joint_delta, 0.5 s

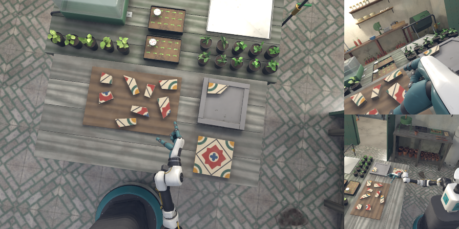R joints 23 35 94 17 -37 84, 646 -434 973, 80 43 -43, 54 -83 17, 72, tips 15 -12 123, 15 106 124, 6 44 75, -10 40 66, -21 39 60. Torso joints 278. Base. Camera 614 -455 2042, 10 -2 -99, -16 -99 0

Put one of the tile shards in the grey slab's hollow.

R501501497503502498499t500500500i500500500m500499501r500500500l500500500 B557420587
